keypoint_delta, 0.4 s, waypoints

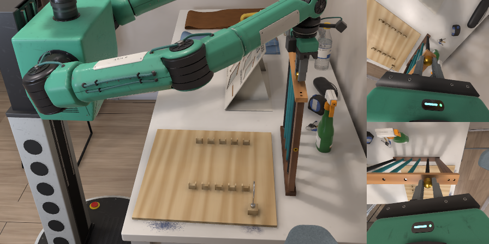R 296 621 1118, 1 100 1, 5 1 -100, 22. L 328 628 1371, 1 100 -1, 95 0 32, 22. Base. Camera 1757, -3 57 82, 100 5 0

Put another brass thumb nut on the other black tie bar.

R501502504499500488498500509 L501503500489500497508500503 B500500500
